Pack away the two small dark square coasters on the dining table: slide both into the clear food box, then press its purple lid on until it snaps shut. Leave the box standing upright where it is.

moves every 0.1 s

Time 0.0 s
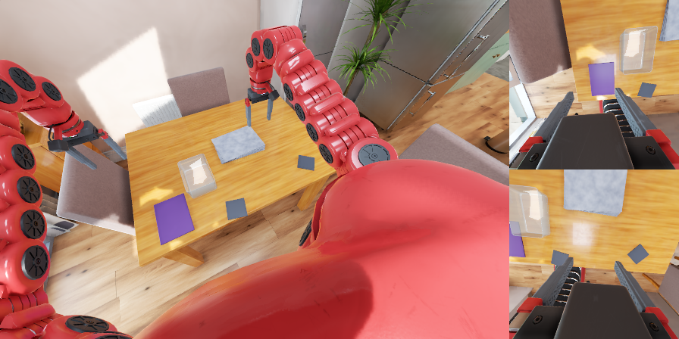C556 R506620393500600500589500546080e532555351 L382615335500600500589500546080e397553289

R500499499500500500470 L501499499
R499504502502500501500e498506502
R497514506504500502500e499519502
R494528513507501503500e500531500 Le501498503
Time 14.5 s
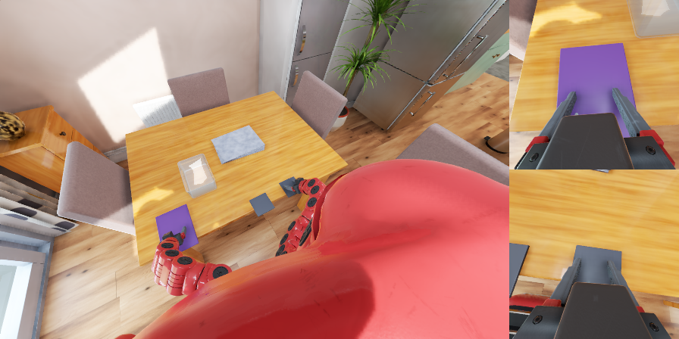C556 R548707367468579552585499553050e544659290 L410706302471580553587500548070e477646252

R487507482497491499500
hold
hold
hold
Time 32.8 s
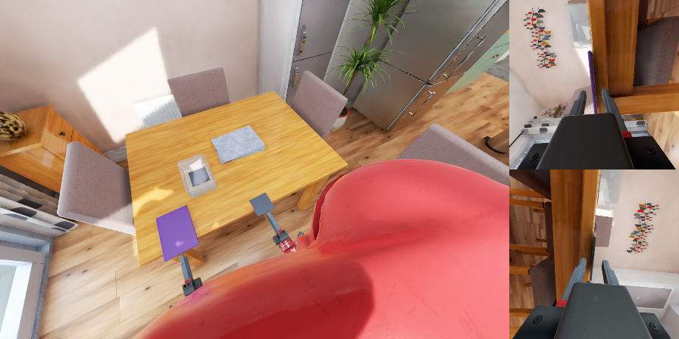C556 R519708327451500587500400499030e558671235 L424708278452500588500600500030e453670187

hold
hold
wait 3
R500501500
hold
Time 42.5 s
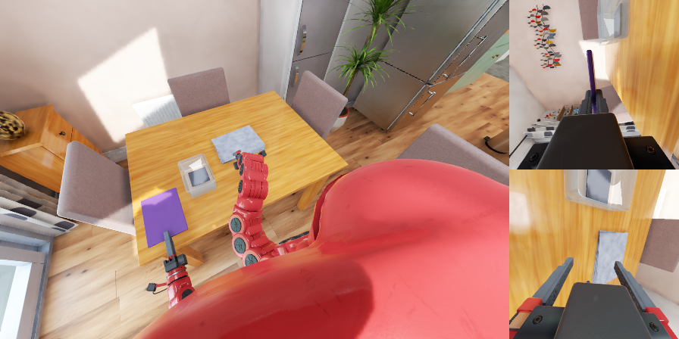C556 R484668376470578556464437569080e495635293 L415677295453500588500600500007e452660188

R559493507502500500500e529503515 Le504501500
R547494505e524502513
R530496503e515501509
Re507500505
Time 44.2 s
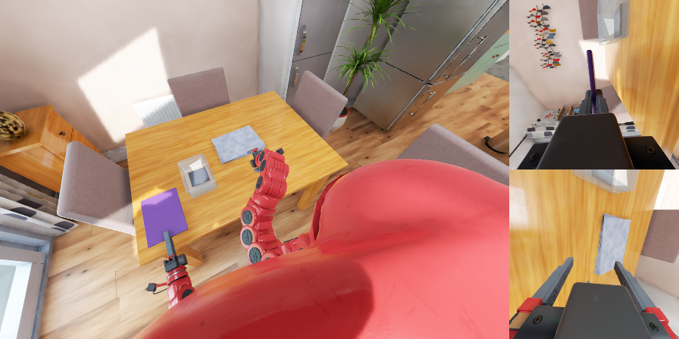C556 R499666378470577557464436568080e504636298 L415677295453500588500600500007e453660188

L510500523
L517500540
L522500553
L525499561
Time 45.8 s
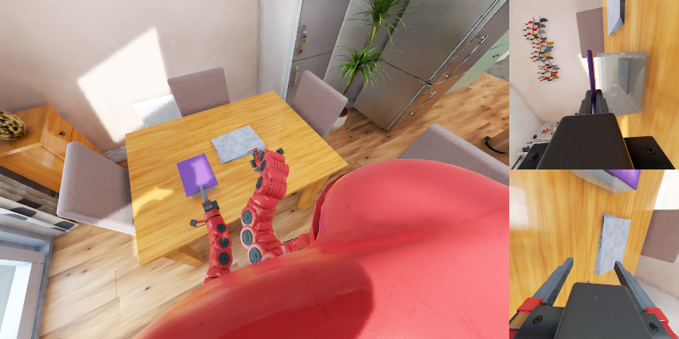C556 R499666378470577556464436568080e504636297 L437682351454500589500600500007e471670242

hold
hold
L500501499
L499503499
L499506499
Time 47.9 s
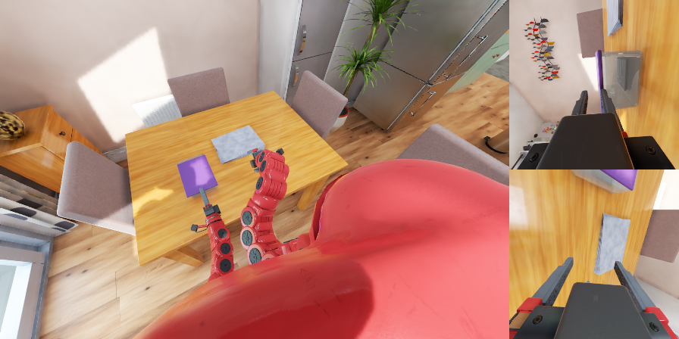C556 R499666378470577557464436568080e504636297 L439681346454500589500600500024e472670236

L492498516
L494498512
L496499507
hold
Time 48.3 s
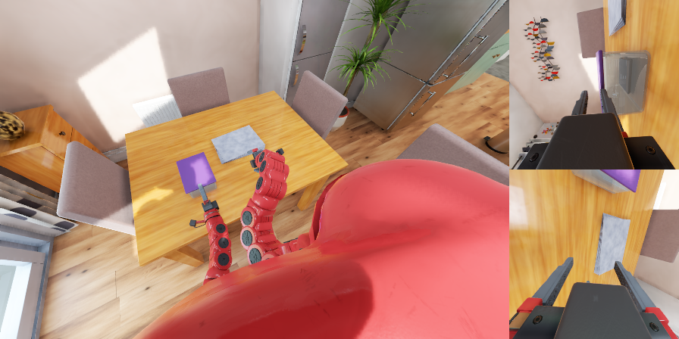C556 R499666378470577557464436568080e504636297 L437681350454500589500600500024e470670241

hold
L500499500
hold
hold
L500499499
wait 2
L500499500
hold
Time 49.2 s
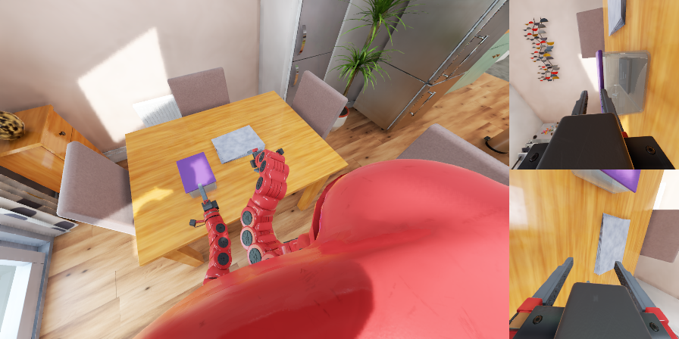C556 R499666378470577557464436568080e504636297 L436681351454500589500600500024e470670241

L501496499
L501491497
L501489497
L500491497e500498498
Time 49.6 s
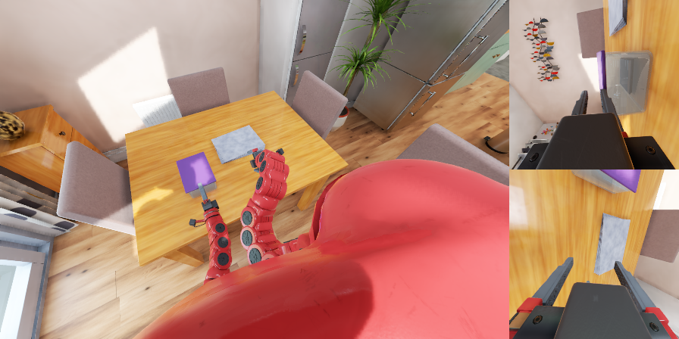C556 R499666378470577557464436568080e504636297 L437679351454500589500600500024e471670241

Le492501499
Le485502500
Le481502501
Le480501502
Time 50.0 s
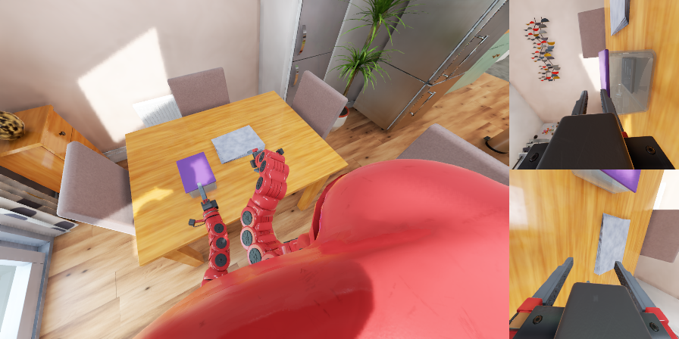C556 R499666378470577557464436568080e504636297 L437678350454500589500600500024e468670240

L500499499500499500500e479500503
L500498499499499499476e483499504
L500493501495499498500e497495503
L497488504491499496500e513491504
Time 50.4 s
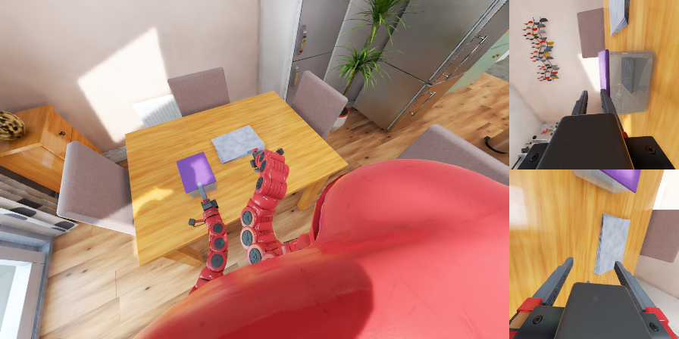C556 R499666378470577557464436568080e504636297 L437678350454502589501600498020e462669241

L494485509487499493500e521486511
L491484514484499491500
L490487517483500490500
L491493520481501490500
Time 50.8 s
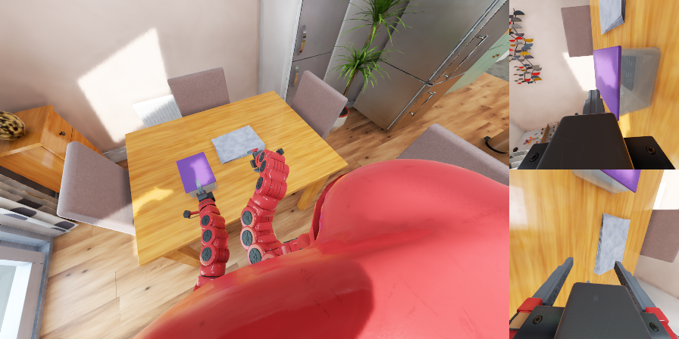C556 R498666378470576557465436568080e504636297 L433674354453522585511597481000e467664246

L492498525480502490500
R500499499 L490503530479502490500
L486507535479501490500
L484509537480501490500
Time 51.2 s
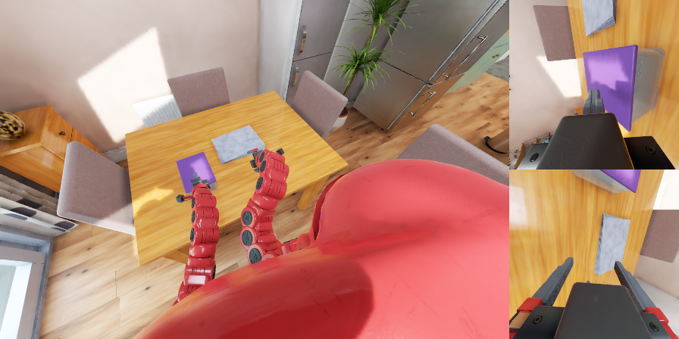C556 R499666378470577557464436568080e504636297 L430674363458544580521590462000e459656263

L483512534482500490500
L486513528484500492500
L489514520489500494500
L493515511493500496500
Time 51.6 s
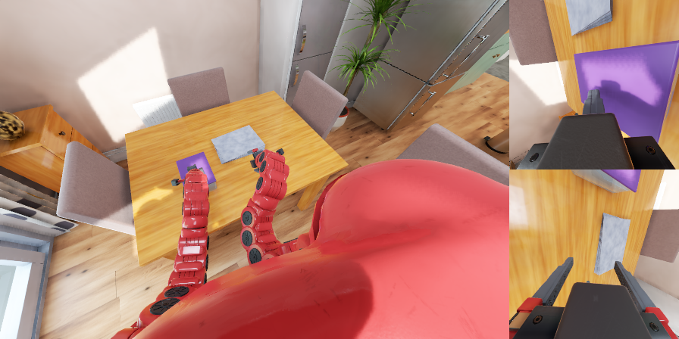C556 R499666377470577557464436568080e505636297 L424679375464564568530577443000e453647280

L496518504
L499516501
L500514499
L501515498
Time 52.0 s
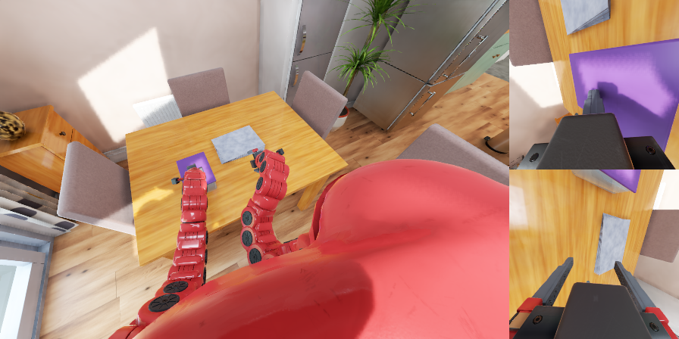C556 R499666378470576557465435568080e504636298 L422683378465565567531576442000e452647283

L501516498
hold
hold
hold
L501510498
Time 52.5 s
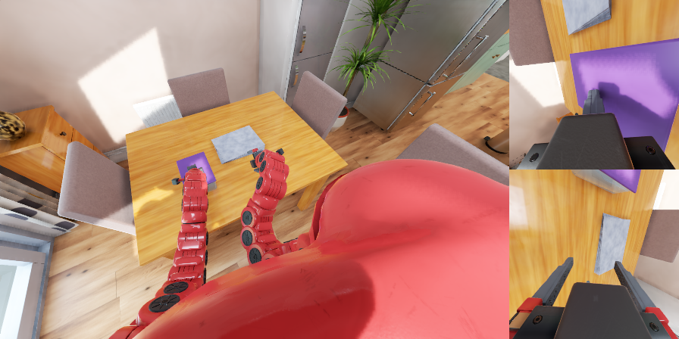C556 R498666378470576557465435568080e504636298 L422683378465564568530577443000e452648283

L501504498
L501500498
L501496498
L501495498
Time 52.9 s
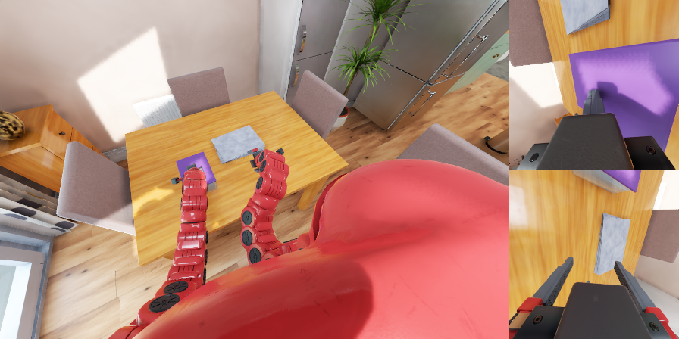C556 R499666378470577557464436568080e505636297 L423682377465566566531575441000e452647282

hold
L500497499
L500500499
L500503500
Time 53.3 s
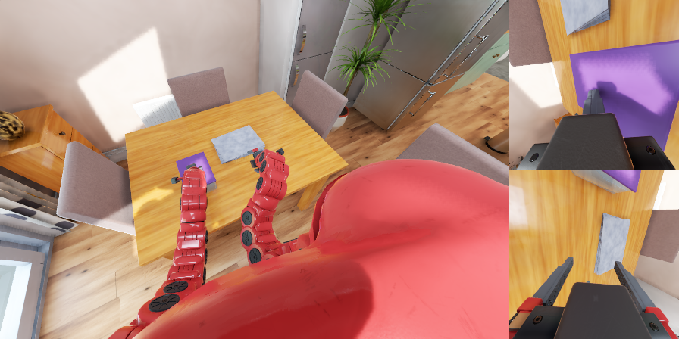C556 R499666377470577557464436568080e504636297 L423682377466567566531574441000e452647283

L500505499
L501504498
L501503496
L502501494
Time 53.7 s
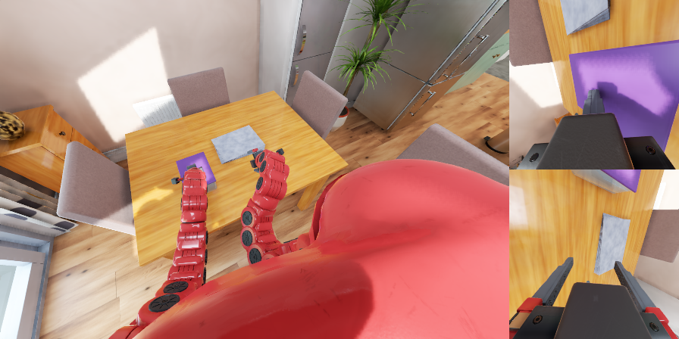C556 R499666377470576557464436568080e504636297 L423683377465566567531575442000e452647283

L503498493
L503488493
L501477495499500500540
L494471490500500500540
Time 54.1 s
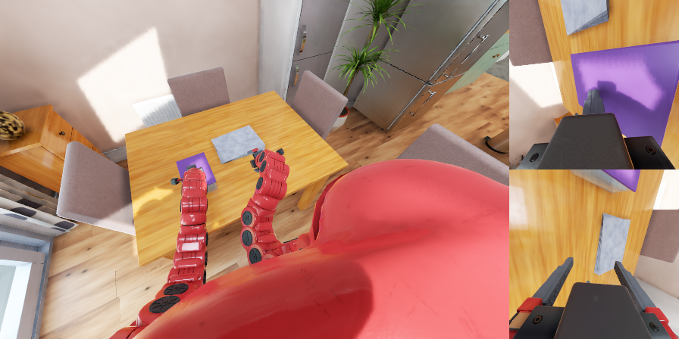C556 R499666377470577557464436568080e505636297 L424679375466567566531575441000e453646281

L486474482499500500540
L475481469500500500540e483501480
L466487458500500500540e478505471
L461491451500500500540
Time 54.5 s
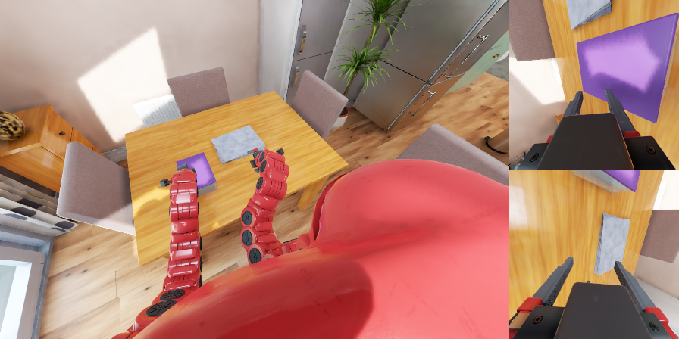C556 R499666377470577557464436568080e505636297 L417672366466567566531575441051e448646275

L458491449500500500529
L458492448
L458492448
L459493448
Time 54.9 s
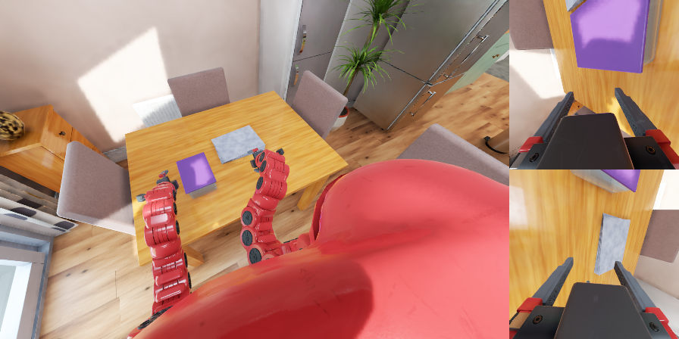C556 R499666377470577557464436568080e505636297 L404669349466567566531575441080e438648262

L461492450
L466493458
L474495467e489500480
L485497480e495500489
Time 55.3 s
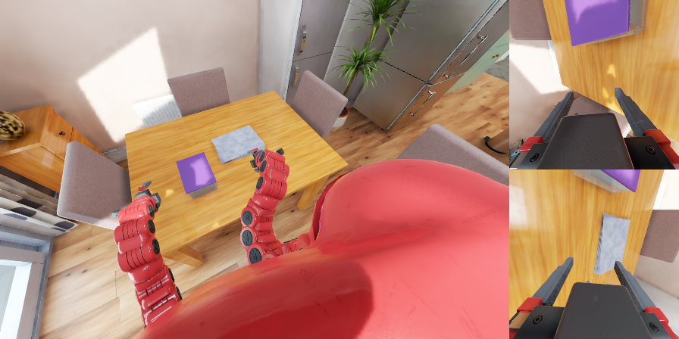C556 R499666378470577557464436568080e505636297 L392667334466567566531575441080e432648250

hold
L498499496
hold
hold
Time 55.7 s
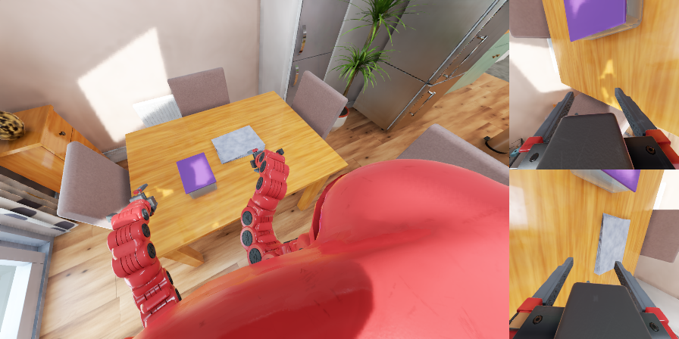C556 R499667378470577557464436568080e505636297 L390667332466567566531574441080e431648249

hold
hold
hold
hold
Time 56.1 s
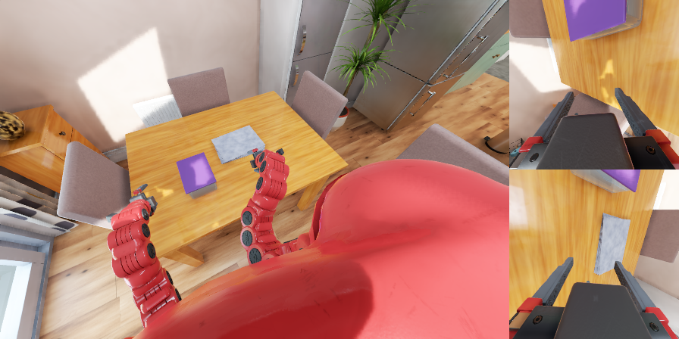C556 R499666378470577557464436568080e505636297 L390667332466567566531574441080e431648249

hold
hold
hold
hold
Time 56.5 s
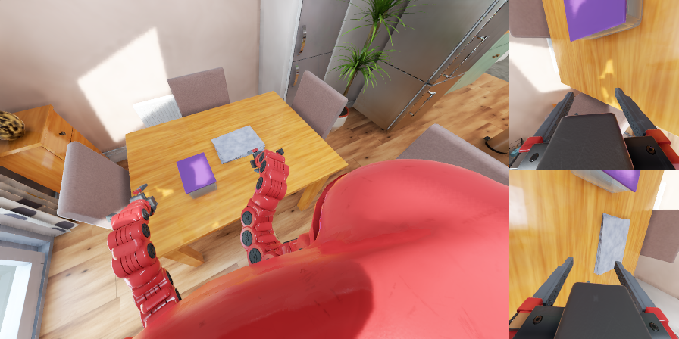C556 R499666378470577557464436568080e505636297 L390667332466567566531574441080e431648249

done
